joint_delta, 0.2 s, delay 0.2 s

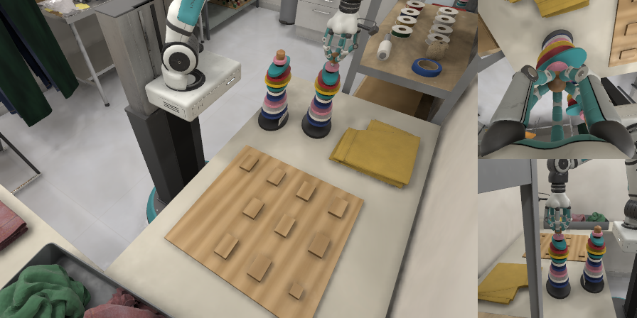R joints -37 16 94 0 70 -166, 484 321 330, 0 0 -100, -92 -40 0, 25, tips 0 -19 146, 18 -6 146, 11 16 147, -13 18 146, -20 -6 146. Torso joints 690. Base. Camera 719 -626 842, -37 54 -76, 83 56 0

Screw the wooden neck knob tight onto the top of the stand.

R499505506500490501485t500520489i474507482m480478481r518476480l527511480 B500500500
